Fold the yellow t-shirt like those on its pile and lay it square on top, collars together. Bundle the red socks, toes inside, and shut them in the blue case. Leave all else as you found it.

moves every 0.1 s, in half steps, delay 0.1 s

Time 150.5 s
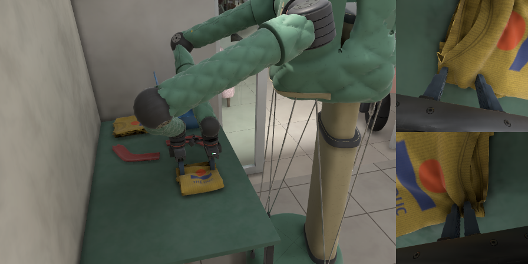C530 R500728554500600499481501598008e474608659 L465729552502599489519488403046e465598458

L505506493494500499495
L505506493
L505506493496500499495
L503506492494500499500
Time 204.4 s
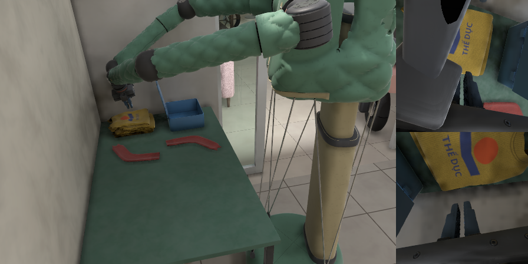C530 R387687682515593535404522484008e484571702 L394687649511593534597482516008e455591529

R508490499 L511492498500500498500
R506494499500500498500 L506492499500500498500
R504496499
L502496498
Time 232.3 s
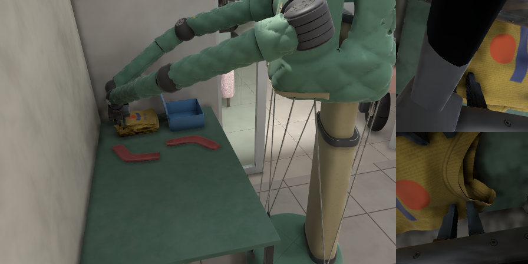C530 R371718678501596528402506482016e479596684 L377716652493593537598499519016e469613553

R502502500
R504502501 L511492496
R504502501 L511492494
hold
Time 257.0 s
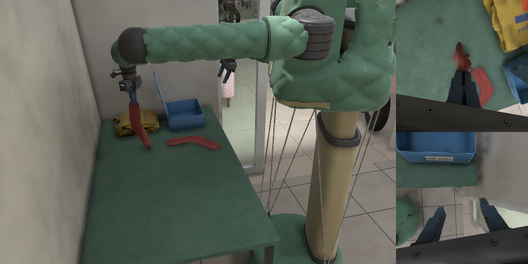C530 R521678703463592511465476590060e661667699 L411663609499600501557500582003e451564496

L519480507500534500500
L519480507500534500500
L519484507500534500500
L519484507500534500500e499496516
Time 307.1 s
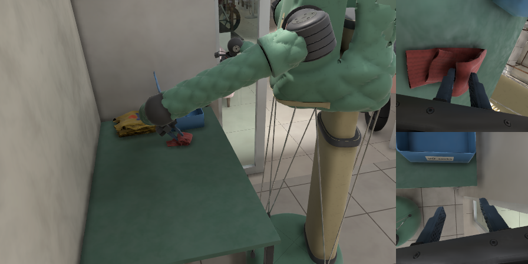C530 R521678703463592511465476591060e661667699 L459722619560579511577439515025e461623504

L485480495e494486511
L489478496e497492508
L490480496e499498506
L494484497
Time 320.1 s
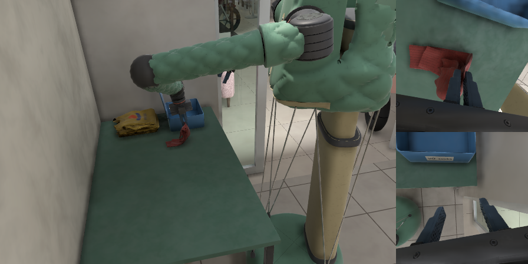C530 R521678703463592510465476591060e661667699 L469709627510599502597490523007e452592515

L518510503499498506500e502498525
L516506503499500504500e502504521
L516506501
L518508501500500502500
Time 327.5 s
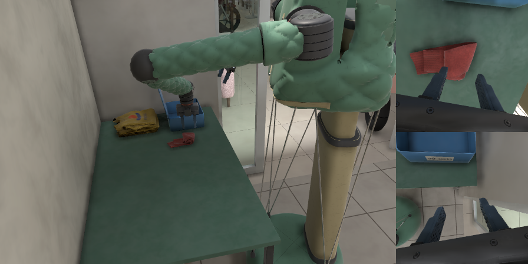C530 R521678703463592511465476591060e661667699 L473711624501600500600499506050e451589519

L506510501501502506500
L510518504501504508500
L509522506500504510496
L507522505500504510500e506512534
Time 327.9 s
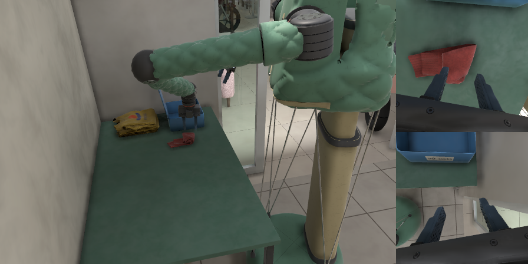C530 R521678703463592511465476591060e661667699 L474715625494600500600506503043e452591522

L506522503501504508500
L506522501501502508500
L502520498499500508500
L501518496499500506500
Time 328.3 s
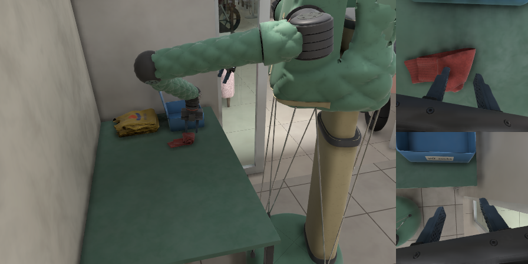C530 R521678703463592511465476591060e661667699 L475721626488599500599512502043e453593526

L502518498501500506500
L502518498501500506500
L502516498501500506500
L502514500
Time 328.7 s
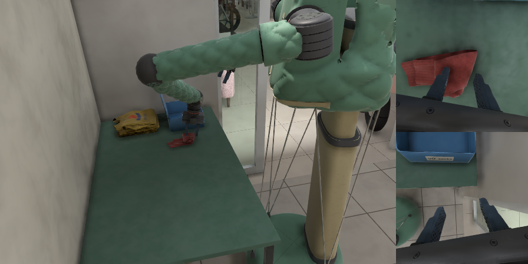C530 R521678703463592511465476591060e661667699 L475725626484599500599516502043e454596528

L502512500499500504500e505512517
L500508498e503506515
L501504496e503504509
hold
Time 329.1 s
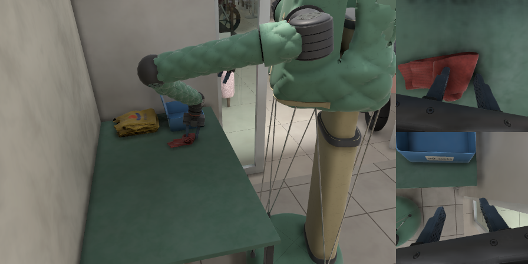C530 R521678703463592510465476591060e661667699 L475727626482598500598518502043e454597529

hold
L502498498
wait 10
L502500498
hold
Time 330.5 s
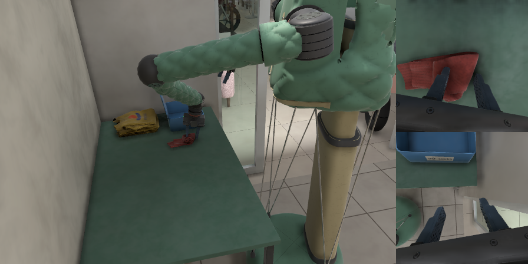C530 R521678703463592511465476591060e661667699 L475727626482598500598518502043e454597530

L500500498
L500500498
hold
L502500498500500500494
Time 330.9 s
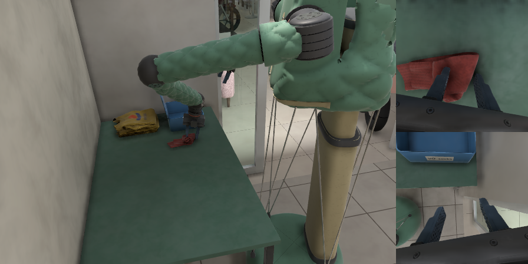C530 R521678703463592511465476591060e661667699 L475728626482598500598518502043e454598530

L500500498
hold
L500500498
L500500498502500500496
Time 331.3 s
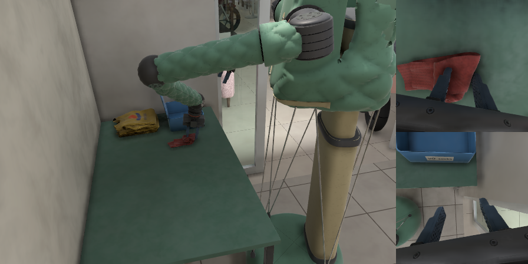C530 R521678703463592511465476591060e661667699 L474728626482598499598518502037e455598530

hold
L500500498500500500496
L498500498
L498500498500500500495
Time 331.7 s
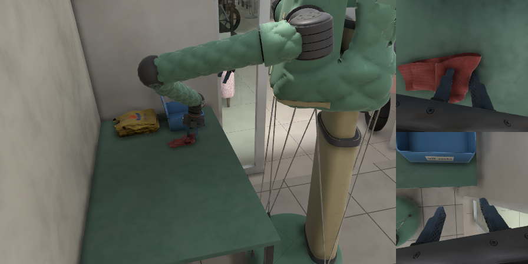C530 R521678703463592511465476591060e661667699 L474728626482598500598518502029e455598530

L498500498
L498500498500500500496
L498500498
L498500498500500500490
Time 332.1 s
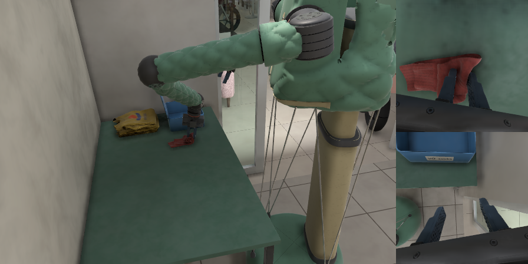C530 R521678703463592511465476591060e661667699 L473728626482598500598518502021e454598530

L498500498500500498490
L498502498500500498494
L501502496500500500494
hold
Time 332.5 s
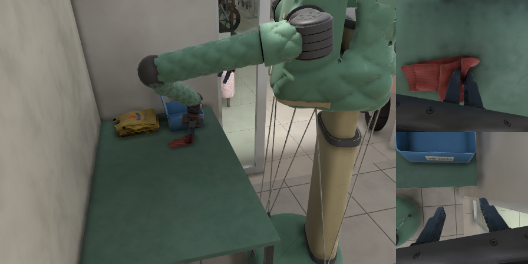C530 R521678703463592511465476591060e661667699 L473728626482598499598518502008e454598529

L500502498
hold
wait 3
L501498496502500498500
L501494496501498496500
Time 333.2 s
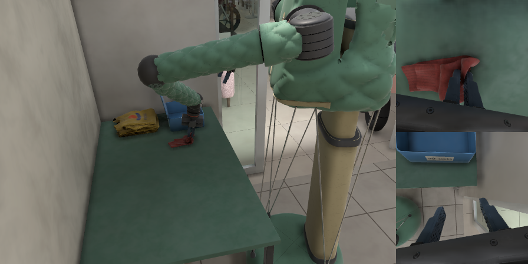C530 R521678703463592510465476591060e661667699 L473728626483599500598517502008e454598529

L499490496501498494500
L496486497501498492500
L497480495502496490500
L496478497502498488500
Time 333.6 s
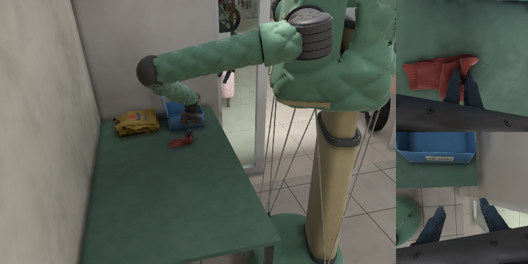C530 R521678703463592510465476591060e661667699 L472725625488599500599512504008e454597526

L496480497500498488500
L497482495500496488500
L495482495502496486500
L491484494502496486500
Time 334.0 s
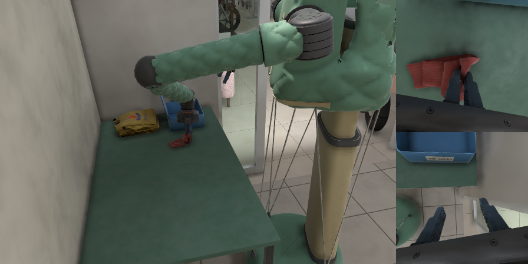C530 R521678703463592510465476591060e661667699 L471721625498600501600502506008e453596521

L490486490500496486500
L490486490501496484500e499502484
L487486492501496484500e500508486
L483486491501494484500e501514480
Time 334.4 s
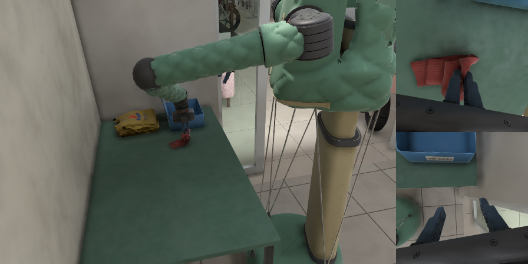C530 R521678703463592511465476591060e661667699 L467719623510600501599490509008e453596516

L486490489503494482500e502518476
L484492489503496482500e504522478
L484494489503496484500
L483496491503494484500
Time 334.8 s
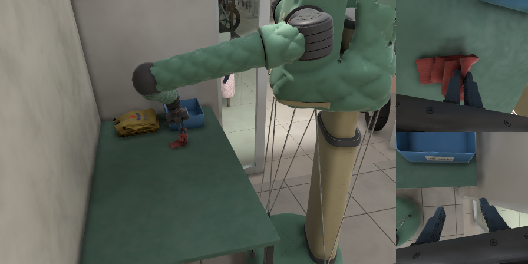C530 R521678703463592511465476591060e661667699 L463717622522597504597477512008e453599510

L484500489503494482500
L484500489503494482500
L484500489503494484500
L483500491503494484500
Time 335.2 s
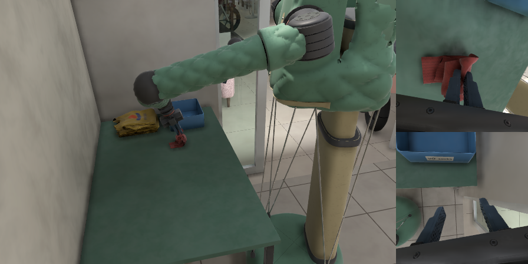C530 R521678703463592511465476591060e661667699 L459718620535594507592465516008e454605505

L484500489502494486500
L486502489502494486500
L485502491502494486500
L487504494504496487500e507524505
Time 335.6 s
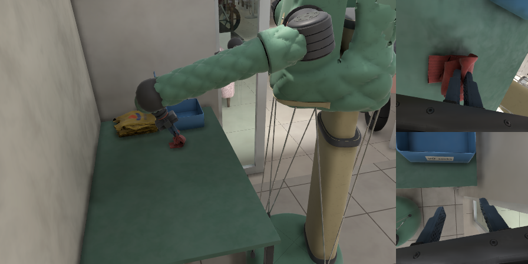C530 R521678703463592511465476591060e661667699 L456719618544589510587454519008e456611503

L485506493504496487500e507526507
L485506493502496486500
L487508494502496486500
L489508494504498487500
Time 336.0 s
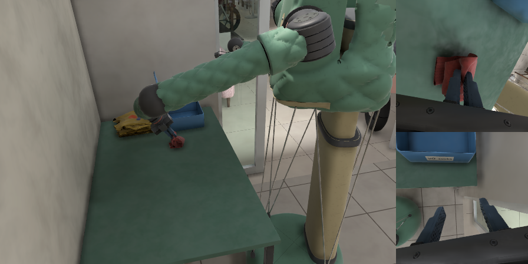C530 R521678703463592510465476591060e661667699 L452721617553584514581445521007e458616502

L491508492504498489500
L491506494501498492500
L494504497501498494500
L498502498501498496500
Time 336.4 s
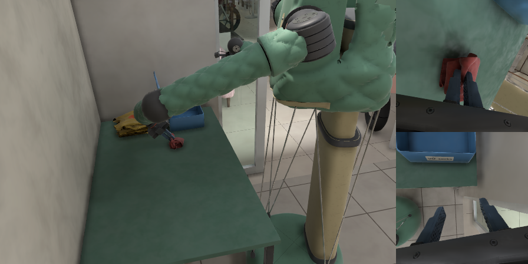C530 R521678703463592511465476591060e661667699 L450723616559579516576439521007e459620503

hold
L500498498
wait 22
L500496498500502500507
L500496498500502498512
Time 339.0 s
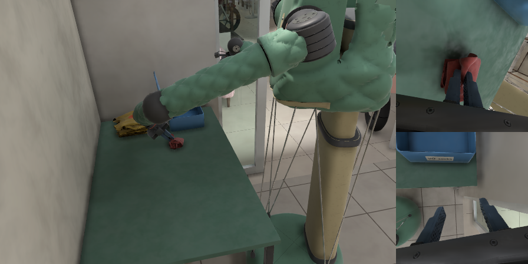C530 R521678703463592511465476591060e661667699 L449723616559579516576439521007e459621503

L500494498
L499494496502500500506
L497492495
L495492495
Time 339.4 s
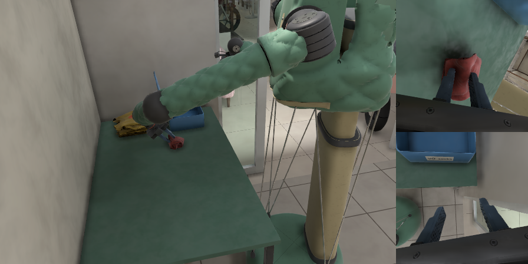C530 R521678703463592510465476591060e661667699 L449723616560579517576438520025e460621502

L492488497
L490486496
L489484496
L487480494500500500503
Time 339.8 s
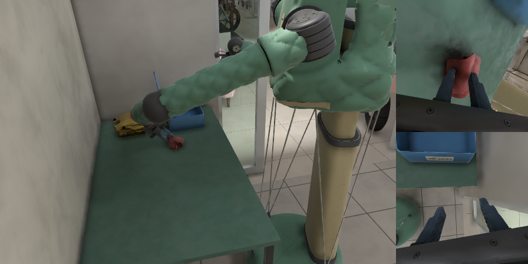C530 R521678703463592511465476591060e661667699 L446720615560579517576438520025e459620502

L485478493e496488511
L487480494500500500505
L490480496
L495484495500500500507
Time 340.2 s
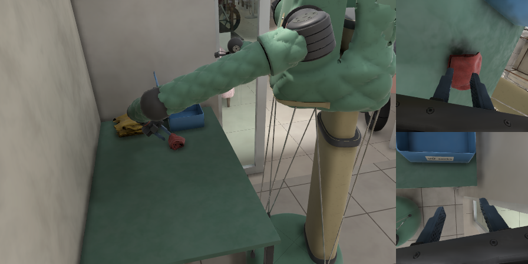C530 R521678703463592511465476591060e661667699 L443717614560578516576438520030e458617502

L499484496499500504500
L504486499499500506507
L508488499498502510500
L511488498498504514507
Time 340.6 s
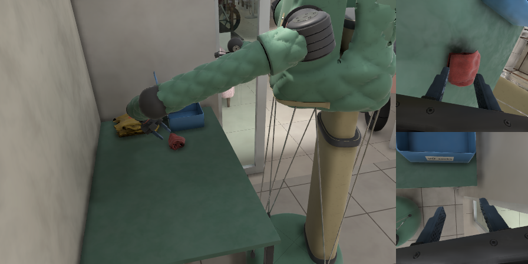C530 R521678703463592511465476591060e661667699 L443714614557580516578441520044e457614501

L513488498497504518500
L513488498496504522508
L514488500496504526500e486456510
L516488501495506528507e487456514
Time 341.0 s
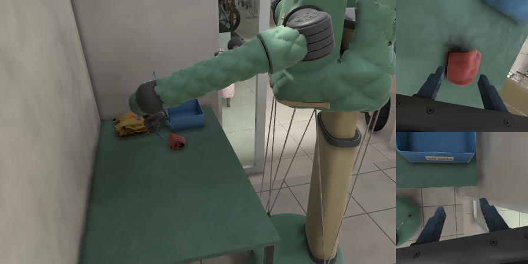C530 R521678703463592511465476591060e661667699 L445712614545588512586453519059e455606500

L518488501495506528500e489458518
L518490501495506528507
L516492499493506527500
L516490499493504527507
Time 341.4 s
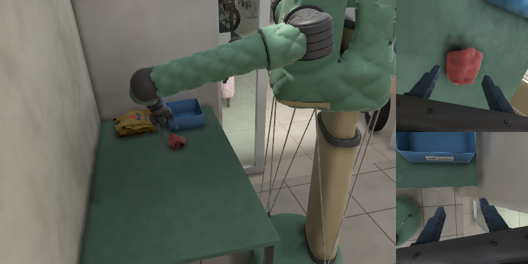C530 R521678703463592511465476591060e661667699 L449711615526596507595473517073e452595502

L514490500496504526500
L514492500496506522507
L512494500497504520500
L510494500497504516508e497480528
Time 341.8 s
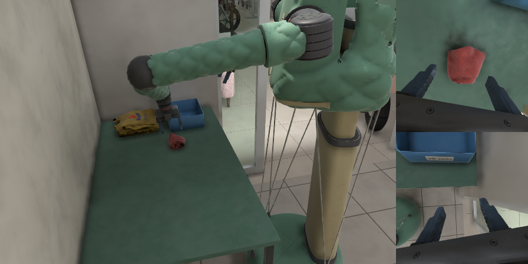C530 R521678703463592511465476591060e661667699 L452710615508600502599492514087e451588507

L508494499498502512500
L506494499499502508500
hold
hold
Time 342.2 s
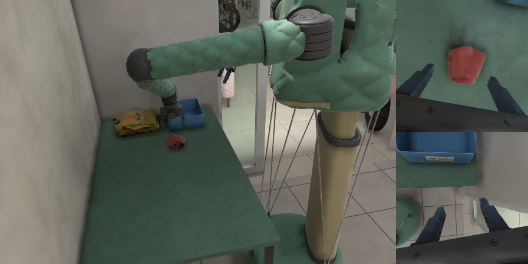C530 R521678703463592510465476591060e661667699 L453709616500600501599500512095e451585509

hold
L505504497500498500503
L507510497500498500506
L507516495498498500500
